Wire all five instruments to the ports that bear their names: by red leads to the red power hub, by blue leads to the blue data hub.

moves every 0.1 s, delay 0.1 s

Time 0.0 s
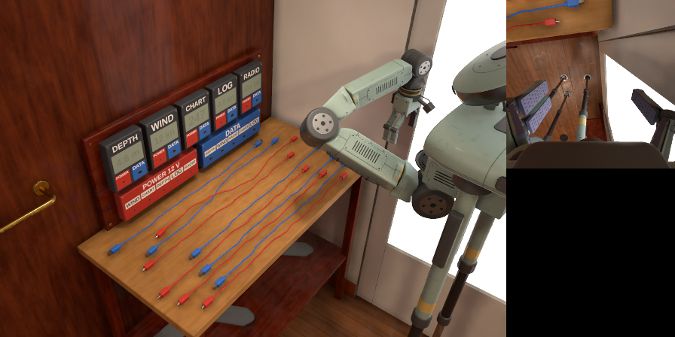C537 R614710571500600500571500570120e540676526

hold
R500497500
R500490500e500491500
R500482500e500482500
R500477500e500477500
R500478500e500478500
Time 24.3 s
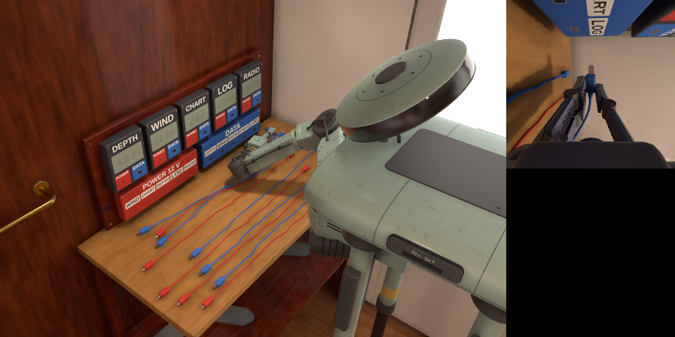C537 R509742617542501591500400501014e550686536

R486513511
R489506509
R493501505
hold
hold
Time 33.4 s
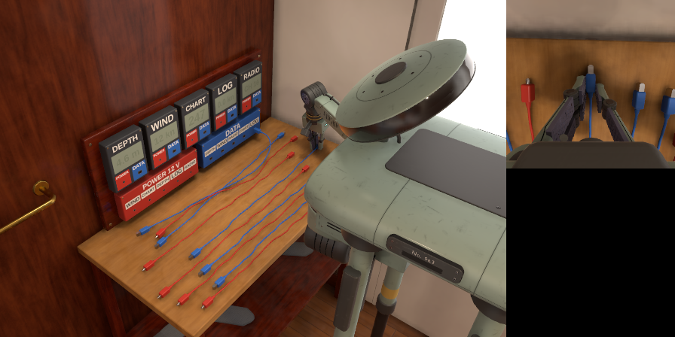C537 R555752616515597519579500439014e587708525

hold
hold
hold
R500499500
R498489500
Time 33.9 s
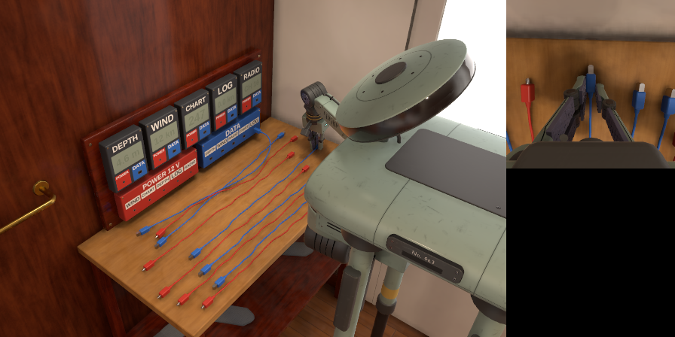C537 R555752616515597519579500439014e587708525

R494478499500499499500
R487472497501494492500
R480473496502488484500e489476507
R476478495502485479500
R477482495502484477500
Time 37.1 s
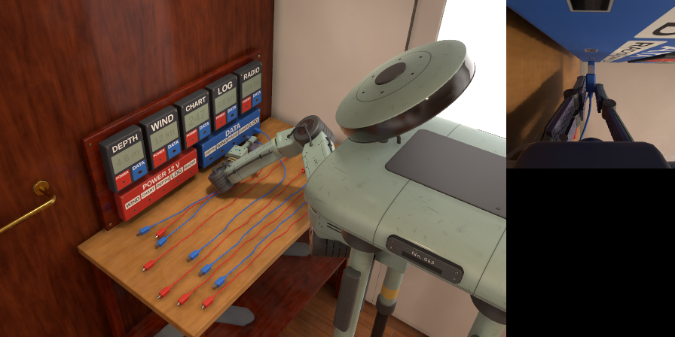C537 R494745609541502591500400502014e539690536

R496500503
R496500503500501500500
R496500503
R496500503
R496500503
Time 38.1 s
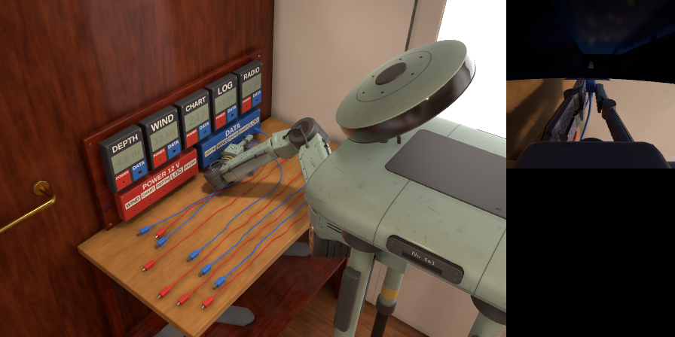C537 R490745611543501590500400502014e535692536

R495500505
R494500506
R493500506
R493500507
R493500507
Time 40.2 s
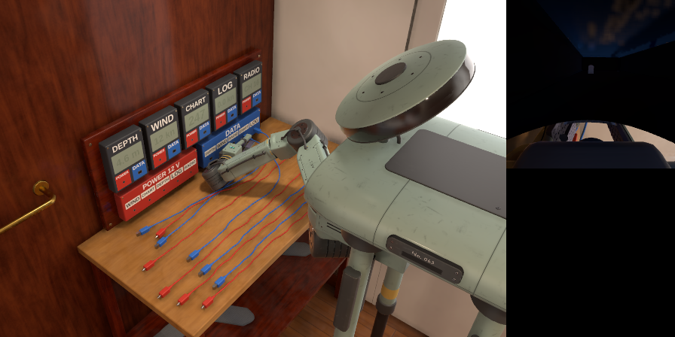C537 R489745613543501590500400501016e534693536

hold
R498500495
R493498486499499500500
R493490479499498500500
R499476477
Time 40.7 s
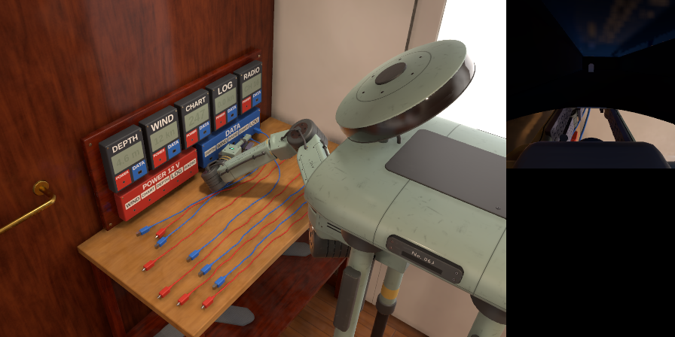C537 R487744609542502591500400502020e535691536

R500471473496497499500e514471497
R491478464489492498500e515466495
R481489457483488497500e514469494
R476497455479485497500e515476494
R474501456477484496500e515479494
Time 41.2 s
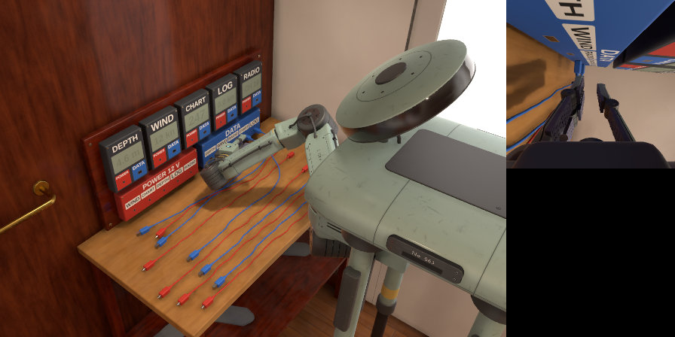C537 R482734590529517594495402520020e543676534

R473502456477483496500e514481494
R473503455477483497500
R473504455476483497500e517503500
R473503454476482496500e516509502
R473503454475482496500e510507501
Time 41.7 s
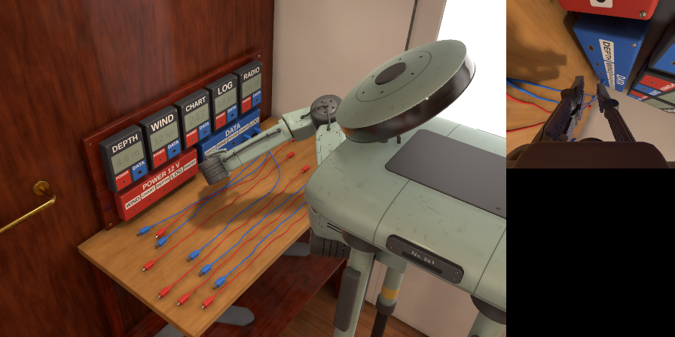C537 R468736567503554584478419554020e550673533

R472503454475482497500e504503500
R472503453475482497500
R473503453476482497500
R472502453476482497500
R472502453475482497500e487515505
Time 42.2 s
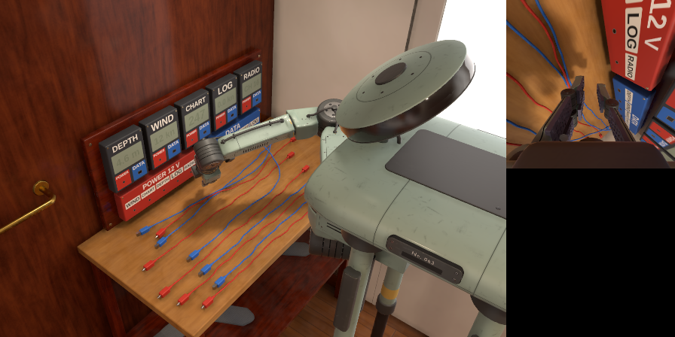C537 R454737542485585551452449571020e549677534

R474502454476482496500e483516505
R474502452475482496500e478518505
R473502453476482497500e474521504
R474501455477483498500e472523503
R476502456479485497500e469522501
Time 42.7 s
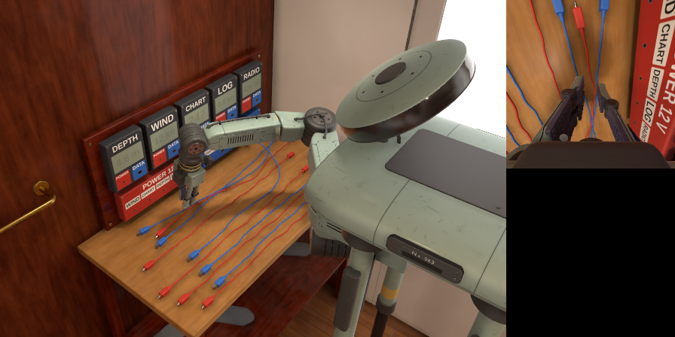C537 R440738517482598505427484566020e537686536

R478502460483488498500e470517499
R481505465489492499500
R485506473494496499500
R489509480
R493509488
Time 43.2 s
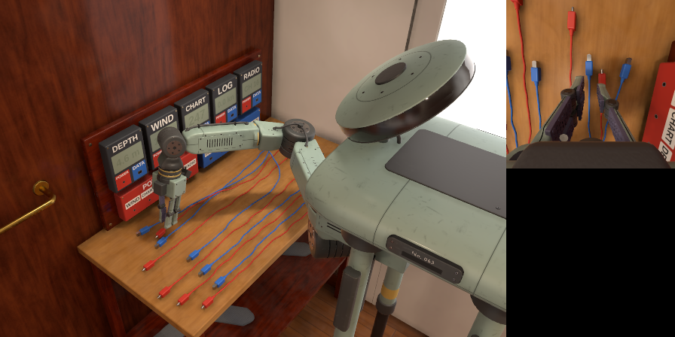C537 R430740499487597480417500555020e523693535

hold
hold
hold
R500500500
R498503497
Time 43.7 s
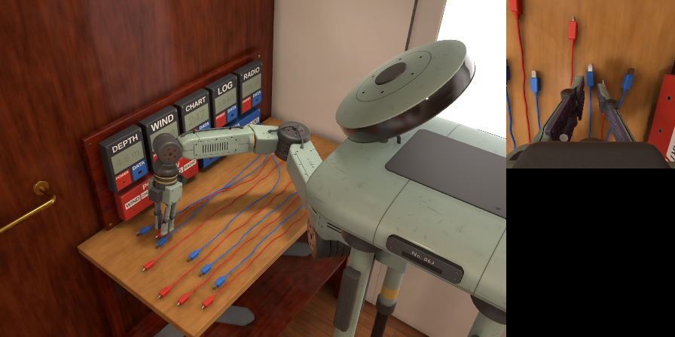C537 R429742497487597480417500555020e523694535

R494507490500499501500
R491512486e491502498
R491517487500499500500
R496517494
R503514505
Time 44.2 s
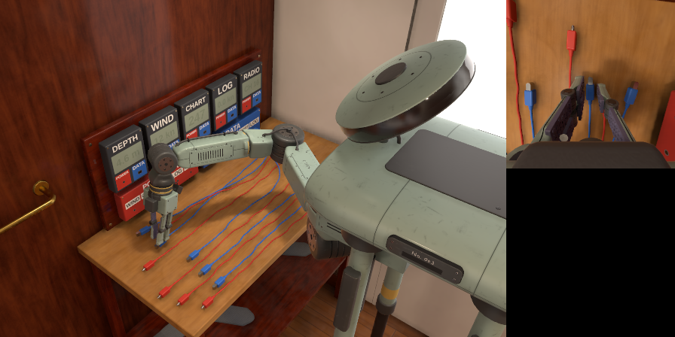C537 R425748492487597480416500554020e519696534

R508510512
R509507513
R506504509
hold
hold
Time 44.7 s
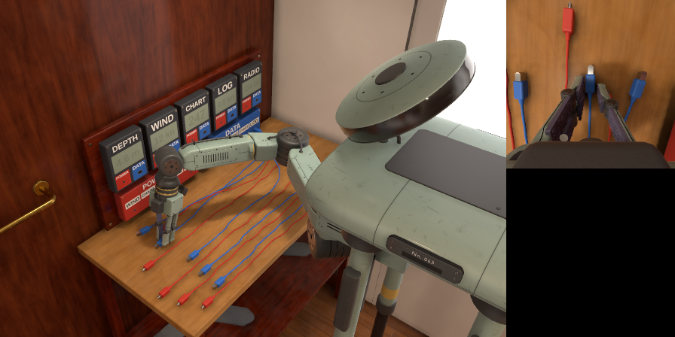C537 R429752496487597480416500554020e523699535

R500501501
hold
R500501500500500500480
R500501500
hold
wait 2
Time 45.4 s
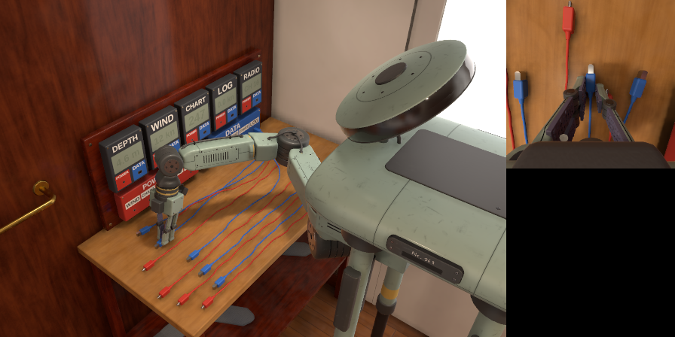C537 R429752497487597480416500554014e523699535

hold
hold
hold
R500495500
R502483501
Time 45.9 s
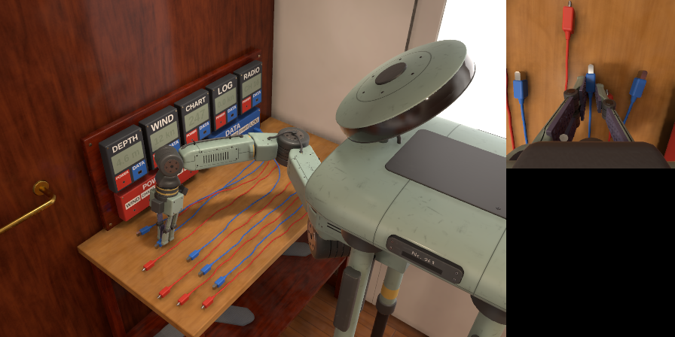C537 R429751497487597480416500554014e523699535

R506470503502501500500e507482501
R514461505505504501500e514472501
R521455507510508502500e519462499
R526454510516513502500e523454496
R529455515521516503500e525449492
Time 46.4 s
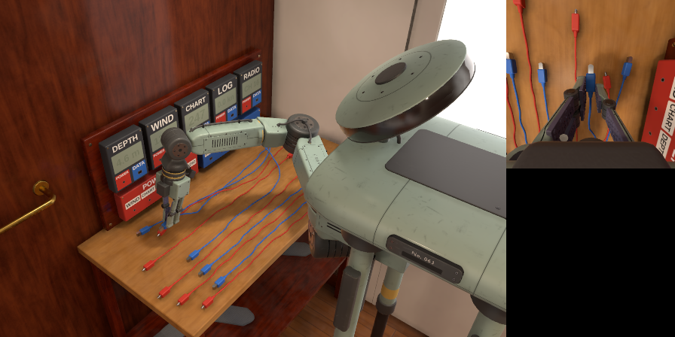C537 R437731500483598496423489563014e531682535

R530459523524518503500e526450489
R529469533524518503500e524464490
R526484543524518503500e519485495
R523499551524518503500
R518510553524518503500
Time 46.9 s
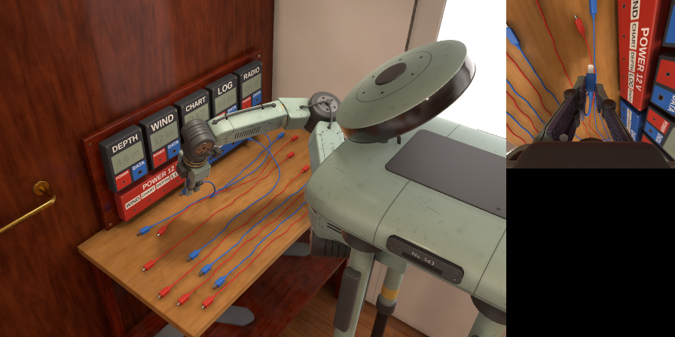C537 R451718519483589543447455572014e543667531

R516514554524518503500
R515516553524518503500e496491497
R515517553524518504500e490495498
R516517553525518504500e485500500
R518518552524518504500e483508503
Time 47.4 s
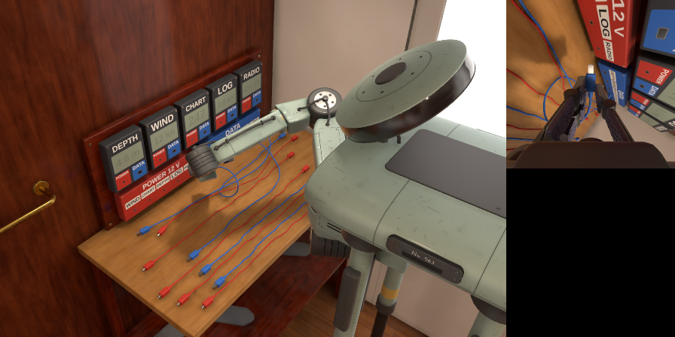C537 R460726547499560580474422558014e541664530

R521518550524518503500e481514505
R524518549524518503500e480520506
R525519546524518503500e480525507
R528520546524518504500e480530507
R529521544523517503500e483532507
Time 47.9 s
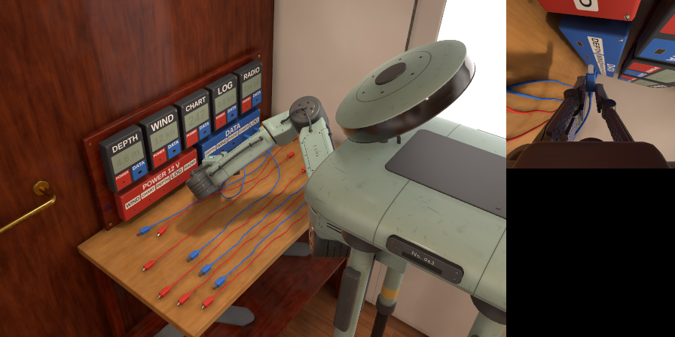C537 R472735573526522594495403524014e532675533

R529520542520515502500e486528505
R525518537514510502500e495522504
R522516534508506501500e500516503
R516514529503503500500e506512503
R509511524e504509502
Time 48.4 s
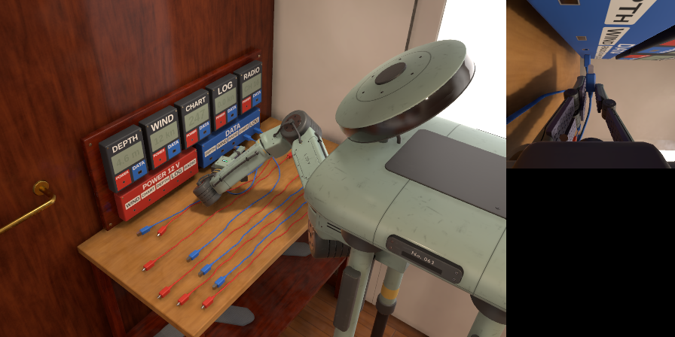C537 R485743592542501591500400501014e530686535

R499507517e500506501
R494503510e497503500
R496501504e496499499
Re499500500
hold
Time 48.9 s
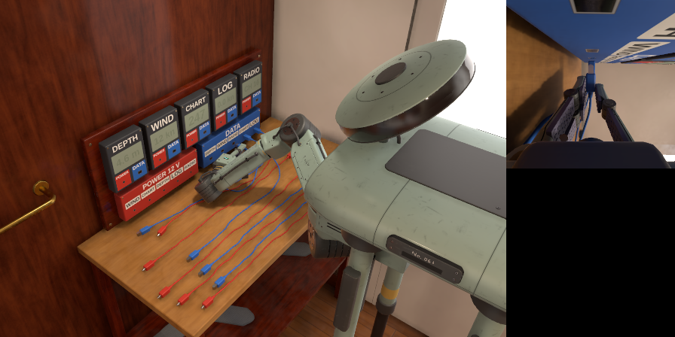C537 R484745597542501591500400502014e529687535

hold
hold
R499500501
R497499502
R496499502
R496500502
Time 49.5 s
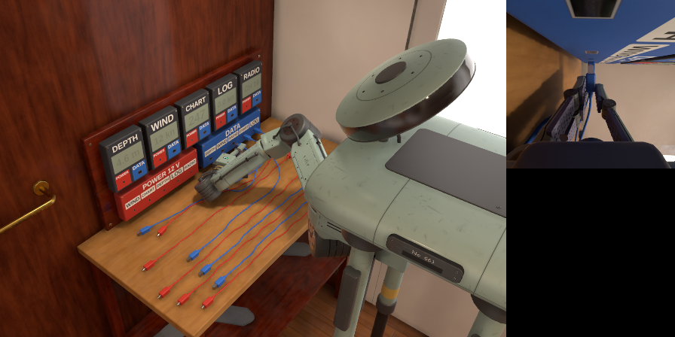C537 R483745598542501591500400502014e528688535

R497500503
R496500503500499500500
R496500503
R496500503
R496501503
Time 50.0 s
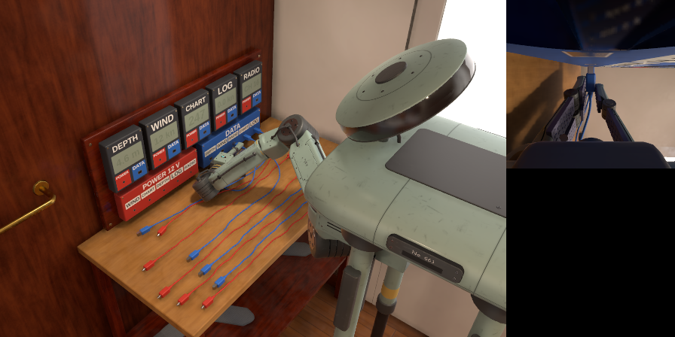C537 R482745599541501591500400502014e527688535

R495501504
R495501504
R495500504
R494500505
R493500506
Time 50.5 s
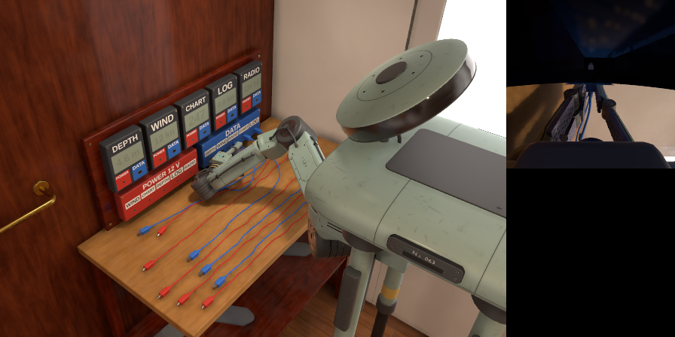C537 R480745600542501591499400502014e526689535

R492501507
R492500507
R492500507
R491500508
R490500508
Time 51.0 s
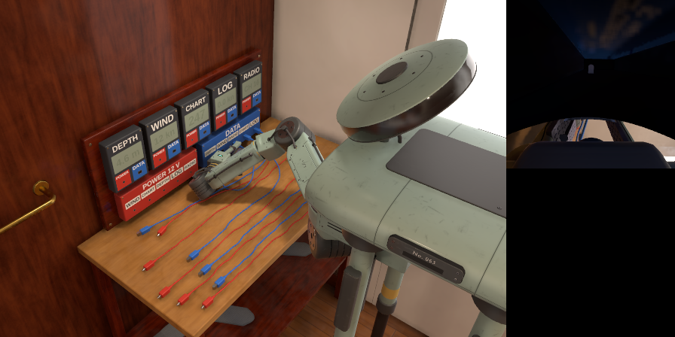C537 R479745601543501590499400502014e524690535

R499501501500498500500
hold
hold
hold
R498501501
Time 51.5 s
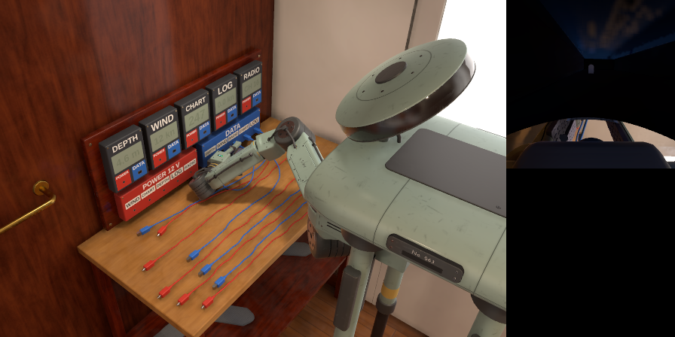C537 R480745601543501590499400501014e525690535

hold
R500501500500500500500
hold
hold
hold
R500500500
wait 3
R500500500500500500510
R500500500500500500507
hold
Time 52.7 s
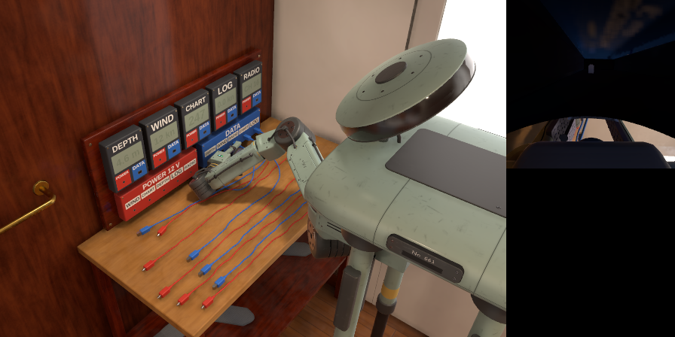C537 R480745601543501590499400501020e525690535

hold
R499500498
R495498490499498501500
R493495480
R502481478500500502500
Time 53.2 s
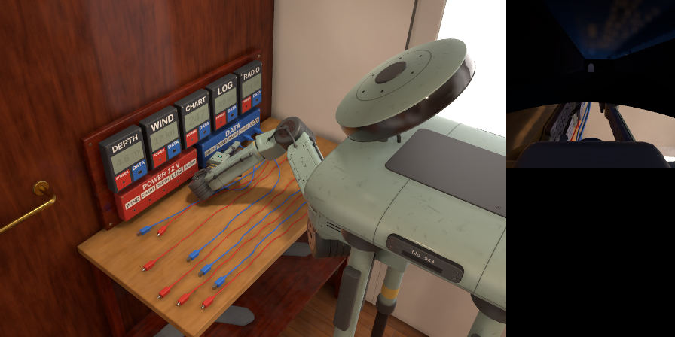C537 R478744596541502591500400502021e525689535

R513467481500503504500
R523462486499509512500e520471498
R529466488498515519500e518467495
R534476493498518522500e522473495
R539486497498519524500e530483497
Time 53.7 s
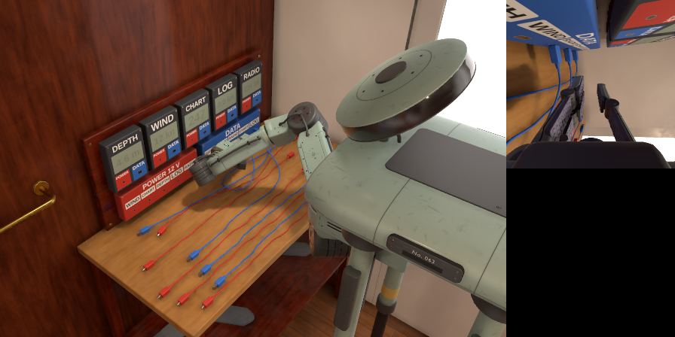C537 R490728589555516582524403503021e536675533

R542496502498518524500
R542501504498518524500e538496498
R543505505498519525500e536494496
R541506506498518524500e538497495
R541508506497518524500e543504494
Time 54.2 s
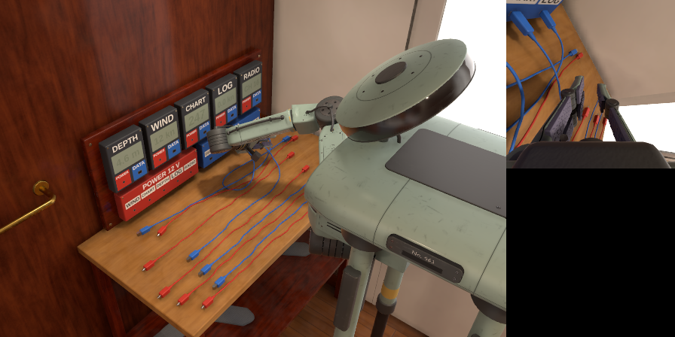C537 R512728591565546561564423491021e556672532

R541508506497518524500
R541507506498518524500
R540507506498517524500
R540507506498518524500
R540507506497518524500e541514484
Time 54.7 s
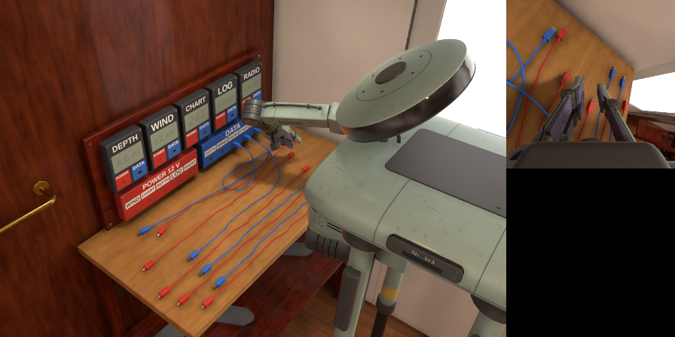C537 R533732594553576538584456469021e580678526

R540508507497518524500e540515482
R540507507498517524500e538518481
R540508506498517524500e536521480
R540508506498517523500e532521480
R537509506498513517500
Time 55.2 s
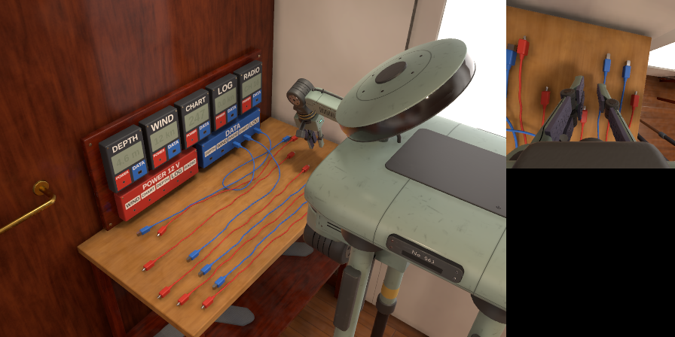C537 R555736597524595521582492443021e599688516

R532510505499508511500
R524512504500504506500
R517512503
R508508501
R502502500500500499500
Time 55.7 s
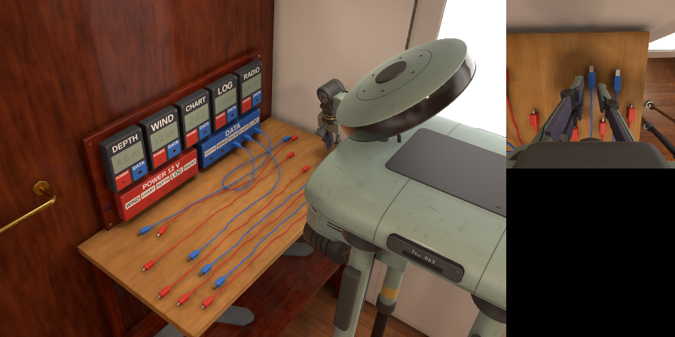C537 R566742599515597519577501436021e605694512

hold
hold
R499509500500499500500
R499517499
R500520499500499500500e503507497
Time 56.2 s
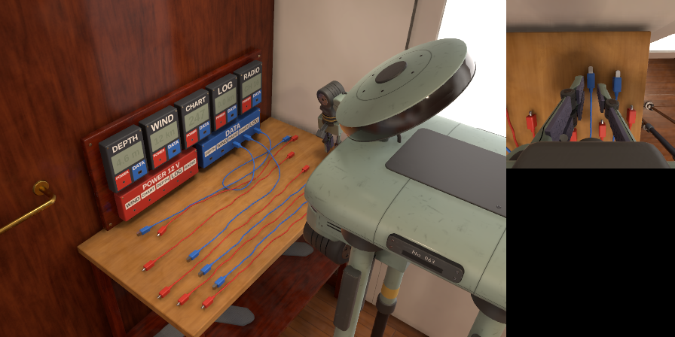C537 R566745599515597519578500437021e605696512

R500518500500499500500
R500514500
R500511500
R500506499
hold
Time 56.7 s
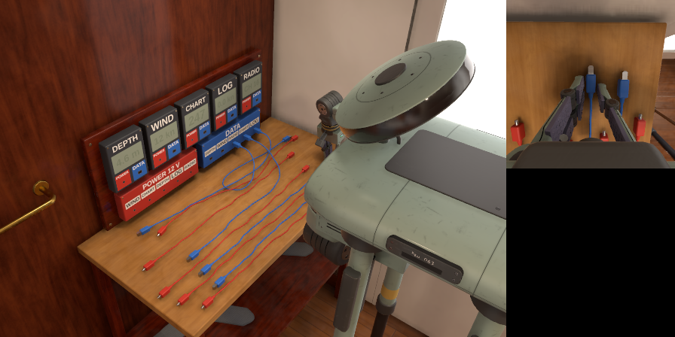C537 R566752599515597519578500438021e606699511

hold
R500501500500500500479
hold
hold
hold
hold
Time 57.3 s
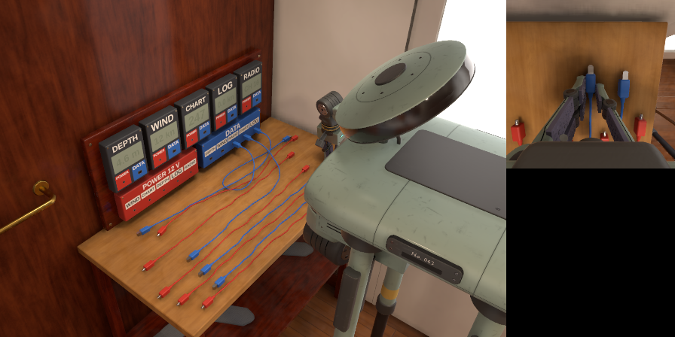C537 R566752599515597519578501438015e606699511

hold
hold
hold
R500499500
R498489499
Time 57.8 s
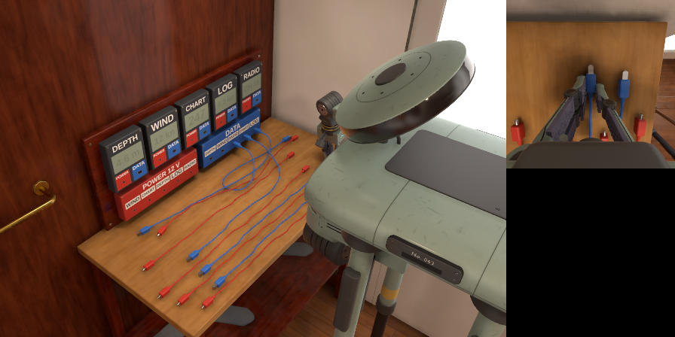C537 R566752599515597519578501438014e606699511

R495477498500499499500
R486467493500495493500
R476465489501491487500e488469508
R471467487502486481500
R473471487502484478500
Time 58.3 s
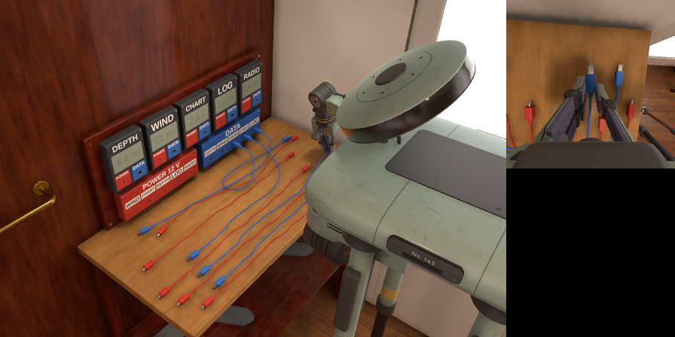C537 R559738595526594523583491445014e601687514

R473473487502483476500
R471472487502482475500
R469474486502482475500e471468511
R468479487502483476500e468470511
R465487488503483476500
